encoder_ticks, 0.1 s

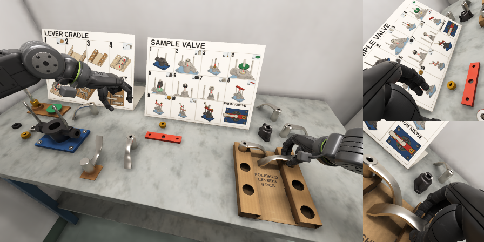R joints 114 71 -122 131 54 -56 71, 468 -235 935, 3 8 -100, 100 6 3, 16, tips 13 24 104, 20 52 105, 5 53 105, -9 35 48, -18 35 44. L joints 120 78 -110 114 105 -51 -8, 491 277 1042, 10 -9 -99, -75 65 -14, 44, tips 13 -11 105, 20 -67 105, 6 -67 105, -8 -33 55, -18 -33 50. Torso joints 673. Base. Camera 134 16 1348, 71 14 -69, 20 -98 0
3346,2855,656,3539,2665,1416,2851,16,13,24,104,20,52,105,5,53,105,-9,35,48,-18,35,44,3411,2941,796,3340,3239,1464,1957,44,13,-11,105,20,-67,105,6,-67,105,-8,-33,55,-18,-33,50,673,0,0,2048

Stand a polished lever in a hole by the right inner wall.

3344,2855,656,3539,2662,1417,2853,17,13,23,104,20,53,105,5,54,105,-9,35,48,-18,35,44,3377,2934,806,3315,3356,1437,1788,44,13,-11,105,20,-67,105,6,-67,105,-8,-33,55,-17,-33,49,673,0,0,2048
